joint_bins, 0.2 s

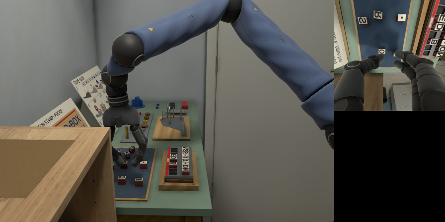R joints -26 138 19 101 -67 43 -30, 690 -508 94, -8 4 -100, -92 38 9, 26, tips 0 -25 177, 15 24 178, -15 24 178. Torso joints 383. Base. Camera 875 383 523, -32 -90 -29, -94 34 -1

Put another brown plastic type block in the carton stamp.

120 125 133 124 128 120 127 44 128 128 128 128 128 128 128 128 128 128 128 128 128
